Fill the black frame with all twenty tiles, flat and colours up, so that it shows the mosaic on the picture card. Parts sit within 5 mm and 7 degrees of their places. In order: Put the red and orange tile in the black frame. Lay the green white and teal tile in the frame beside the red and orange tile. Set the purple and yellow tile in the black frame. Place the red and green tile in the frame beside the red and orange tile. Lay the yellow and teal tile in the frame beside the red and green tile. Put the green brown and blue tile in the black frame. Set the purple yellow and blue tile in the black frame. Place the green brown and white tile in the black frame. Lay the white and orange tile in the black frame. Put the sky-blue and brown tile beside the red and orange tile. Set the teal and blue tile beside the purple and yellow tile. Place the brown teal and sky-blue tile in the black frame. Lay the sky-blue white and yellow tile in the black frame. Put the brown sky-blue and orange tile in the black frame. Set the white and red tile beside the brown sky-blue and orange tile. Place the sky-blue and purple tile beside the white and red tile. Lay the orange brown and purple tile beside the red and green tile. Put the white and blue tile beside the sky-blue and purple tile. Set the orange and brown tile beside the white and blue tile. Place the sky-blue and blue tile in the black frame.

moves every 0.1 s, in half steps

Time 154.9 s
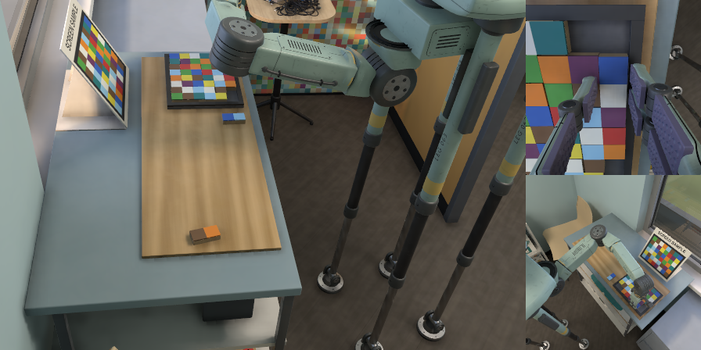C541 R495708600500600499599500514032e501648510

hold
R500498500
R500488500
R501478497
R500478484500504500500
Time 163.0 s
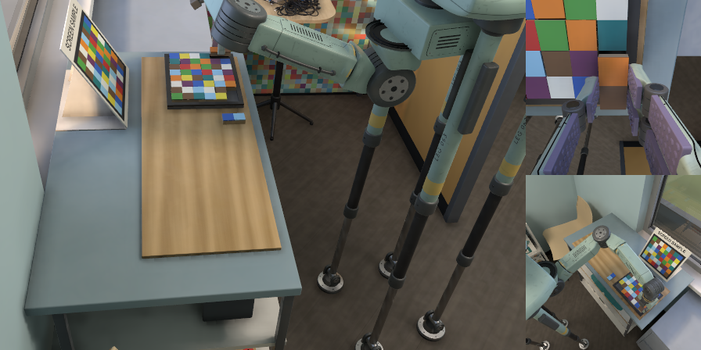C541 R490704611500600500486500599027e501641521

hold
R500502500
R500504500
R500508500
R500512500
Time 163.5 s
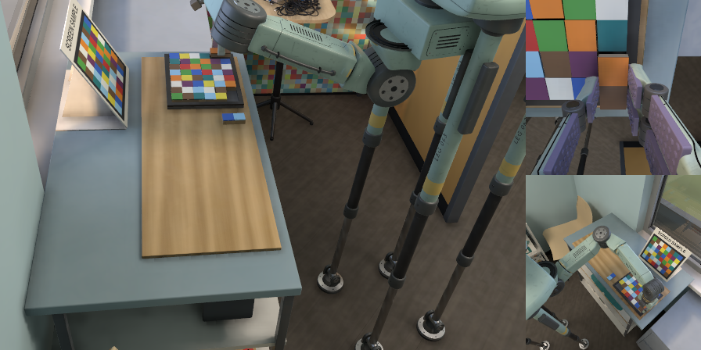C541 R490705611500600500486500599027e501641521

R499514498
R499514498
R498510497
R499506498
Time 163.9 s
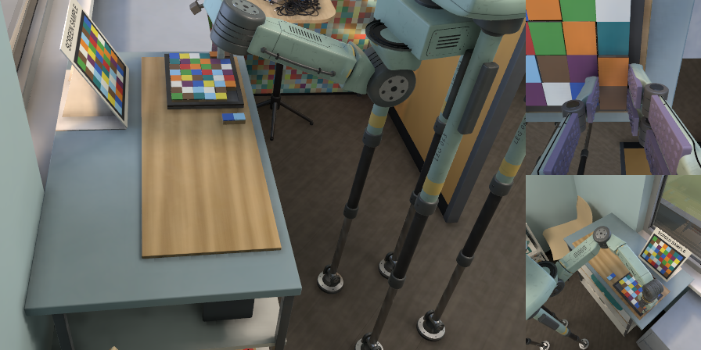C541 R490708611501600500486500599027e501642521

hold
hold
hold
R500500500500500500510
R500500500500500500505
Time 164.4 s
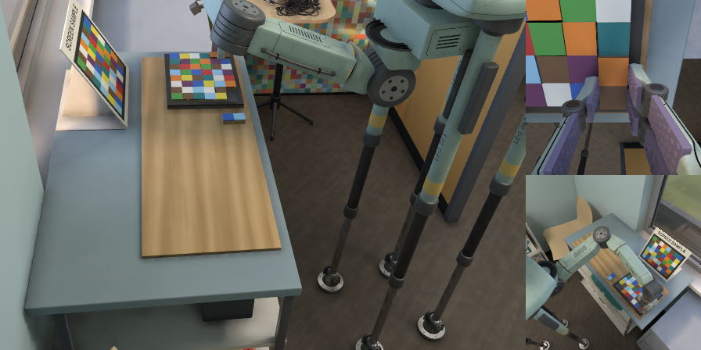C541 R490708611501600500486500599028e501642521

hold
hold
R500494500
R500482500
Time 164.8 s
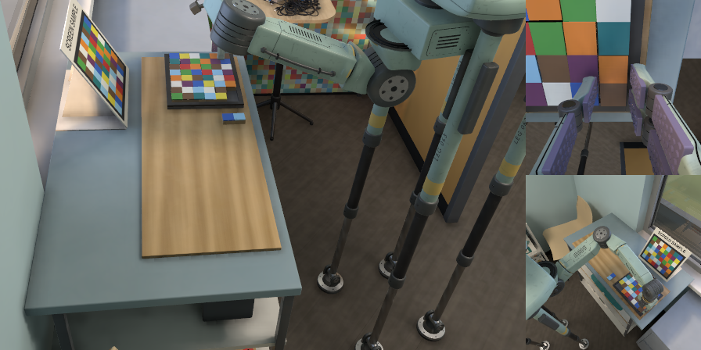C541 R490707611501600500486500599032e501642521

R501476490
R505480474
R509490445500498500506
R515496414
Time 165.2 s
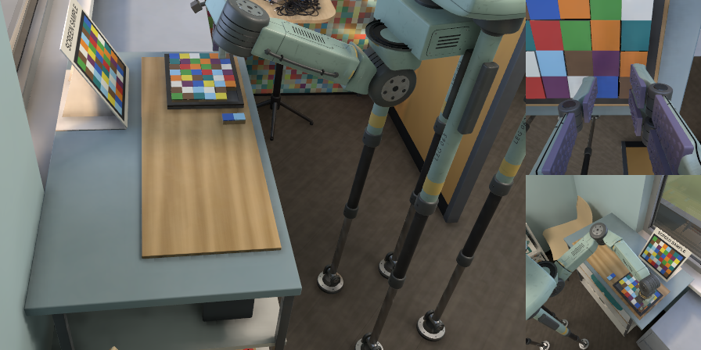C541 R491704603500600500485500599032e503640515

R520498385
R523500372
R523500367e554504376
R524500369499498498500e562510378
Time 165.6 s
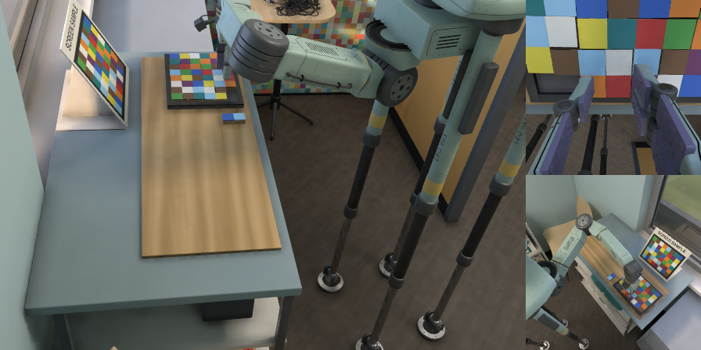C541 R496703577500600501485499599038e511639491

R525500371e571512385
R525502368497498499500e583512387
R522506374
R520512397
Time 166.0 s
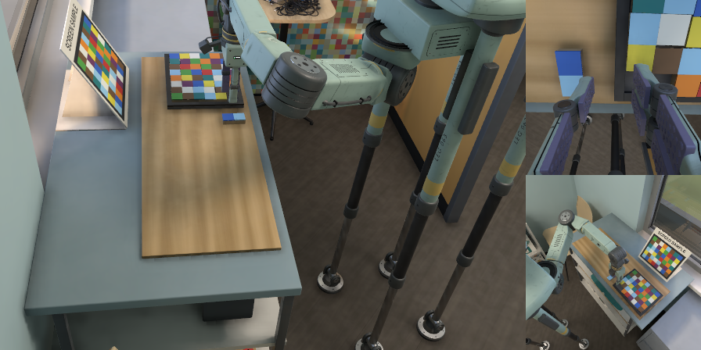C541 R500704552499600500484500599038e527641468

R513516422
R510516447
R504512472
hold
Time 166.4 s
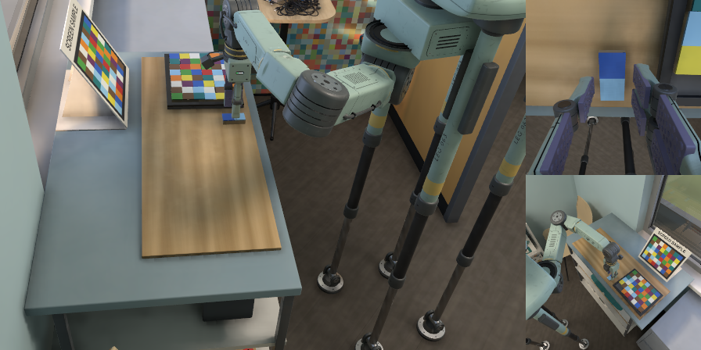C541 R502707542500600500484500599038e537644459

hold
hold
R499512498500498500500
R499522498
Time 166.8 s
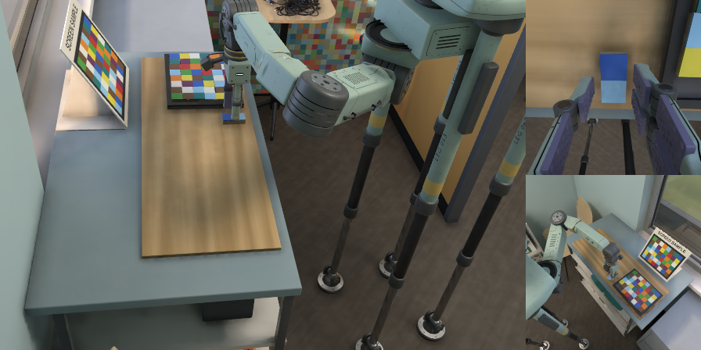C541 R502708542500600500483500599038e537645459

R499524498
R500518500
hold
R500504500500500500482
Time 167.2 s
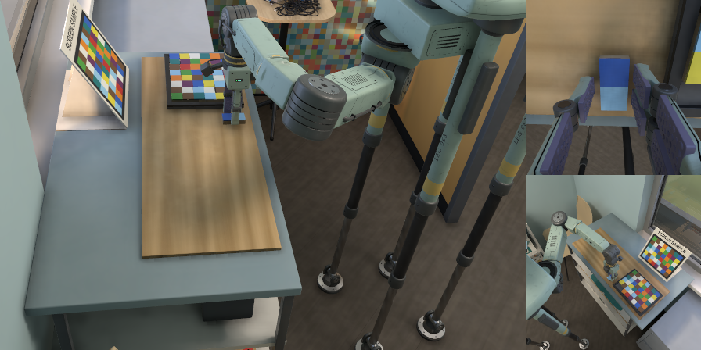C541 R502711542500600500483500599038e537646459

hold
hold
hold
hold
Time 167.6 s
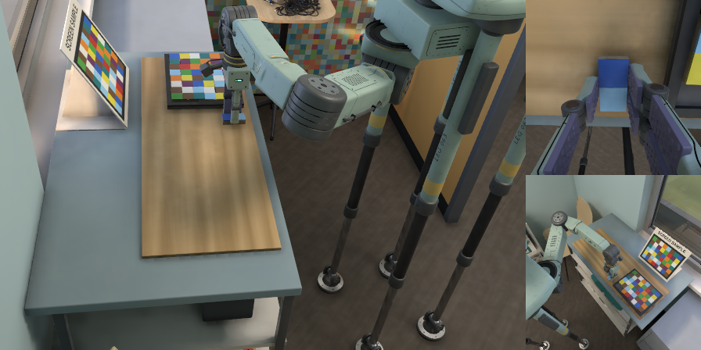C541 R502712542500600500483500599027e537646459

hold
hold
R502500499500500500490
R502496499
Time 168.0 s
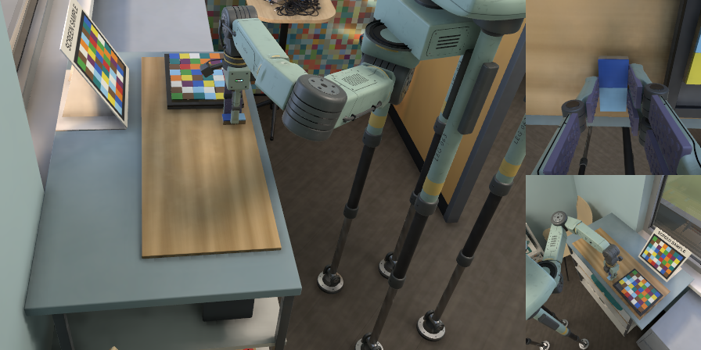C541 R502712542500600500483500599027e537646459

R500478500
R498460501500502500500
R499454505500512500500
R500460512500526500500
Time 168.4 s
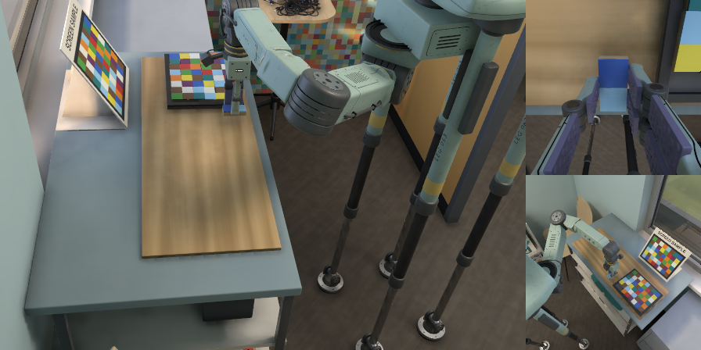C541 R502704543500600500488500599027e537644459

R498472524499548498500e471508518
R498482536499568498500
R497494542500580500500
R497498542500584500500
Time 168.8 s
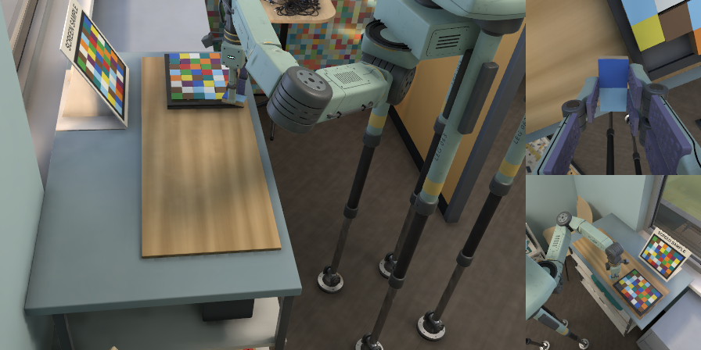C541 R502701550500600500536500593027e530646463

R498500543500586500500
R499500545500590500500
R498502543500590500500
R497504542500586500500
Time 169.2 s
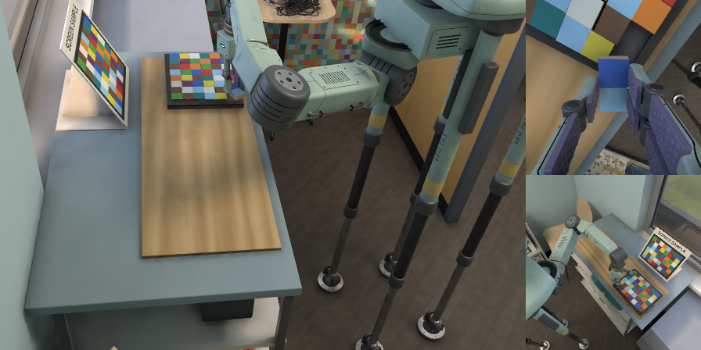C541 R501701558500600499584500554027e521651470

R498508539500576500500e463530532
R498512532500560500500
R500512519500542500500
R500512512500528500500
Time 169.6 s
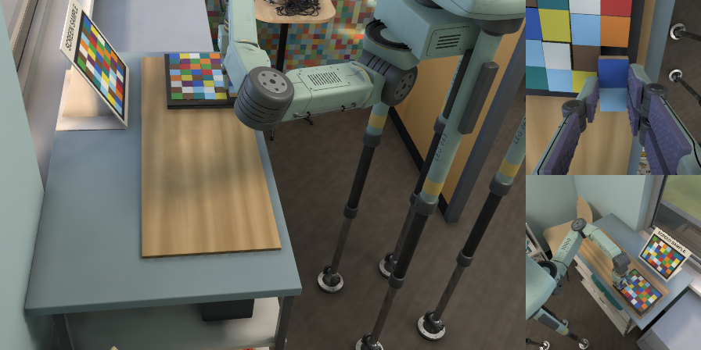C541 R501703564500600499598500518027e515655476

R500508507
hold
R500500500
hold
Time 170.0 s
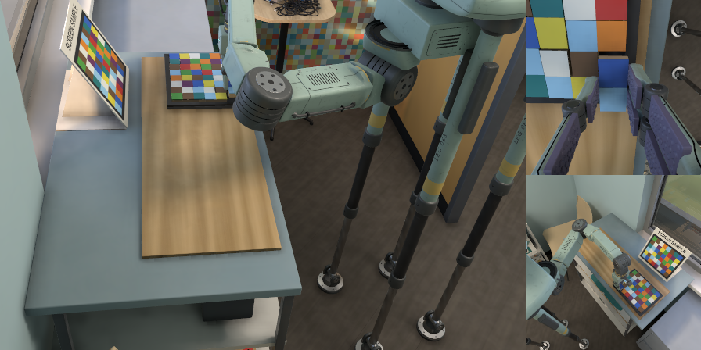C541 R501704565500600499599500515027e515656477

hold
hold
R501504502
R499508503
R499510503
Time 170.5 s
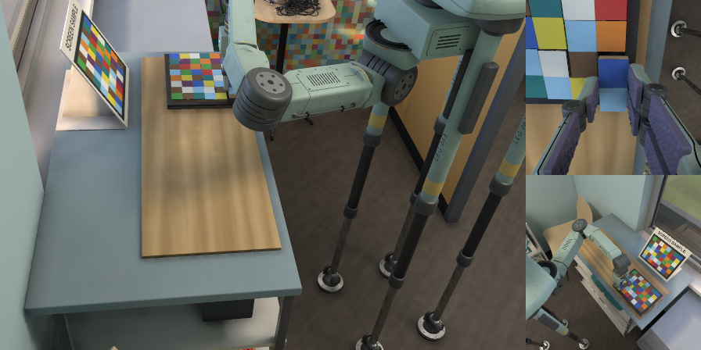C541 R501705565500600499599500515027e514657477

R498510501
R498510501
R495510503
R495508503
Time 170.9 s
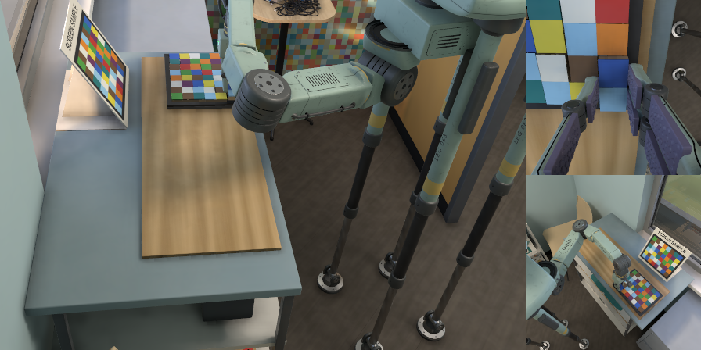C541 R501707565500600499599500515027e514657477

hold
R500502500
hold
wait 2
R500500500500502500510
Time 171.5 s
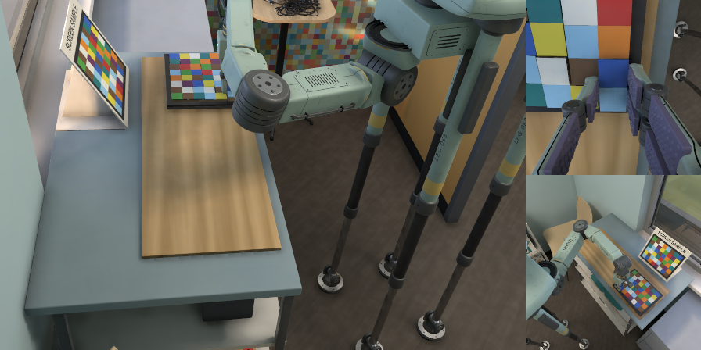C541 R500708566500600499599500515027e514658478

R500500500500502500505
hold
hold
R500492500
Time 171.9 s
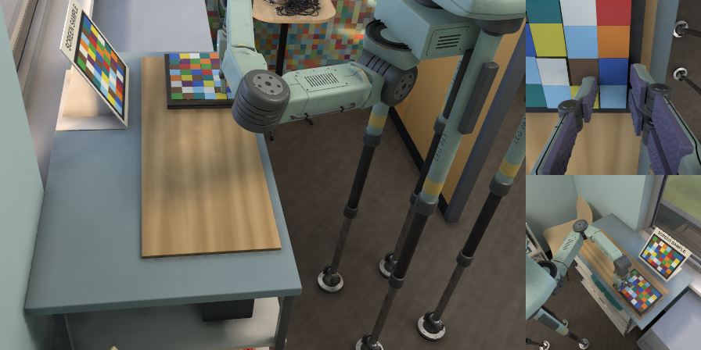C541 R500708566500600499599500514032e514658478

R500480500
R500462500500500500540
R500444500500500500540e510452501
R495442508500500500540e511436507
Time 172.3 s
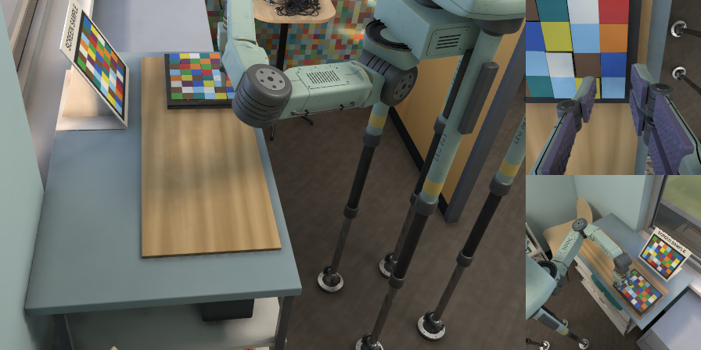C541 R500701566500600499599500514036e515653478

R485458518500498500540e500452519
R470470539500500500540e480474540
R451466562500500500540e465478566
R441456580500500500540
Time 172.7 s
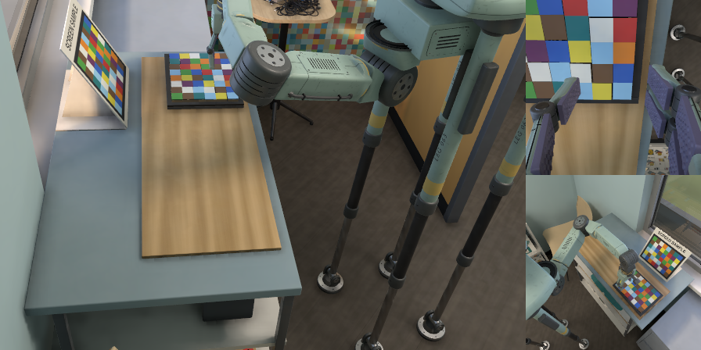C541 R495693573500600499599500515070e512645486

R431448591500500500540
R435452586
R442458575
R456468559
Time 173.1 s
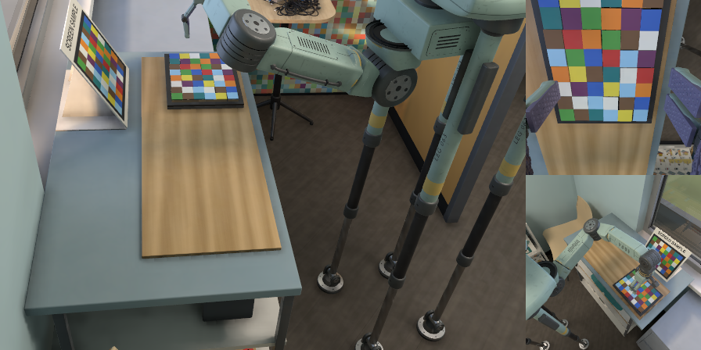C541 R482683590501600499599499515105e505640505

R471480536501500502500
R484490519
hold
hold
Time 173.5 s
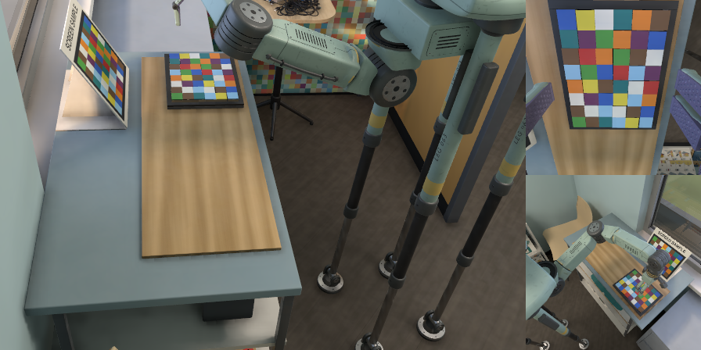C541 R478680595500600499599500515110e504639511

hold
R500500500
hold
hold
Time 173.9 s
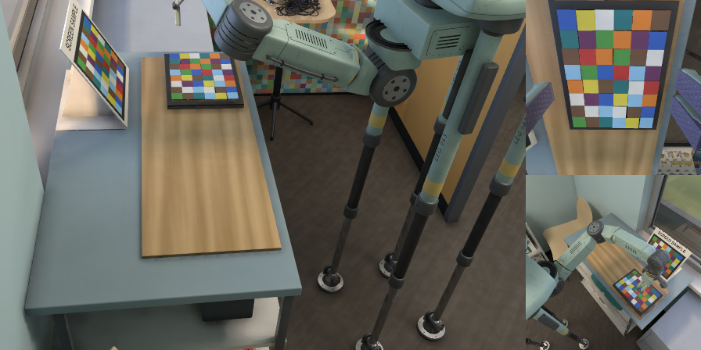C541 R478680595500600499599500515110e504639511

hold
hold
hold
hold
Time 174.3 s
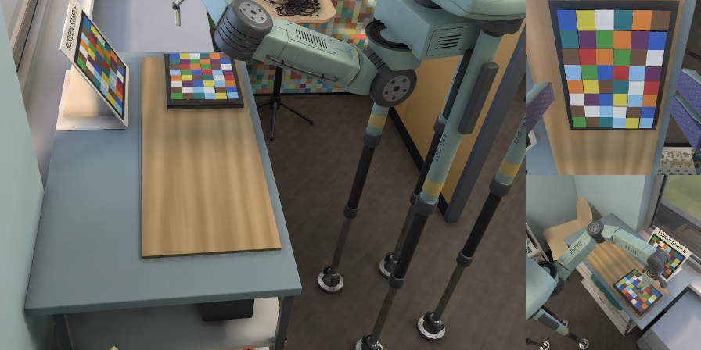C541 R478680595500600499599500515110e504639511

done
